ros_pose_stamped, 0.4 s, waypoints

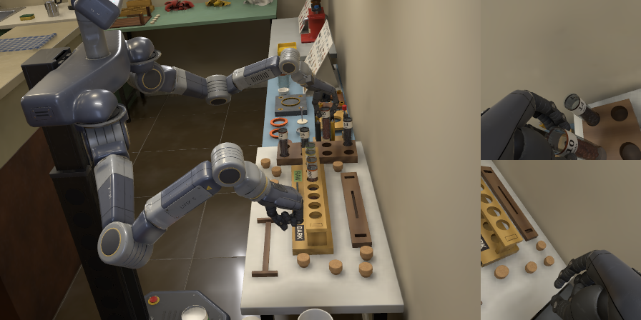R 512 -380 217, 0 0 -100, 91 40 0, 0, tips 17 47 121, 21 73 125, 5 33 83, -10 40 66, -21 39 59. L 656 328 157, 0 0 -100, -94 -33 0, 26, tips 16 -25 124, 23 -65 126, 6 -65 125, -10 -40 62, -21 -39 56. Base. Camera 553 -1297 929, -11 86 -50, 99 7 -11
right_pose: {position: {x: 0.5117, y: -0.3797, z: 0.2174}, orientation: {x: 0.546, y: 0.838, z: 0.001, w: 0.001}}
right_gripper: {position: 0.0000}
right_thumb: {thumb_x: 0.0172, thumb_y: 0.0474, thumb_z: 0.1214}
right_index: {index_x: 0.0213, index_y: 0.0728, index_z: 0.1254}
right_middle: {middle_x: 0.0049, middle_y: 0.0328, middle_z: 0.0828}
right_ring: {ring_x: -0.0096, ring_y: 0.0403, ring_z: 0.0659}
right_little: {little_x: -0.0211, little_y: 0.0389, little_z: 0.0594}
left_pose: {position: {x: 0.6564, y: 0.3281, z: 0.1571}, orientation: {x: -0.815, y: 0.579, z: 0.000, w: 0.003}}
left_gripper: {position: 0.0257}
left_thumb: {thumb_x: 0.0155, thumb_y: -0.0246, thumb_z: 0.1243}
left_index: {index_x: 0.0235, index_y: -0.0654, index_z: 0.1256}
left_middle: {middle_x: 0.0061, middle_y: -0.0652, middle_z: 0.1254}
left_ring: {ring_x: -0.0098, ring_y: -0.0400, ring_z: 0.0625}
left_little: {little_x: -0.0214, little_y: -0.0394, little_z: 0.0565}
base: {forward: 0.0000, left: 0.0000, turn_left: 0.000}

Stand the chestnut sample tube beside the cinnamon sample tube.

right_pose: {position: {x: 0.5115, y: -0.3800, z: 0.2173}, orientation: {x: 0.546, y: 0.838, z: 0.001, w: 0.001}}
right_gripper: {position: 0.0005}
right_thumb: {thumb_x: 0.0151, thumb_y: 0.0479, thumb_z: 0.1205}
right_index: {index_x: 0.0212, index_y: 0.0726, index_z: 0.1254}
right_middle: {middle_x: 0.0053, middle_y: 0.0329, middle_z: 0.0825}
right_ring: {ring_x: -0.0096, ring_y: 0.0405, ring_z: 0.0659}
right_little: {little_x: -0.0209, little_y: 0.0388, little_z: 0.0594}
left_pose: {position: {x: 0.6430, y: 0.2698, z: 0.2239}, orientation: {x: -0.815, y: 0.579, z: -0.014, w: 0.021}}
left_gripper: {position: 0.0101}
left_thumb: {thumb_x: 0.0155, thumb_y: -0.0345, thumb_z: 0.1224}
left_index: {index_x: 0.0231, index_y: -0.0590, index_z: 0.1245}
left_middle: {middle_x: 0.0062, middle_y: -0.0591, middle_z: 0.1236}
left_ring: {ring_x: -0.0098, ring_y: -0.0402, ring_z: 0.0586}
left_little: {little_x: -0.0210, little_y: -0.0402, little_z: 0.0531}
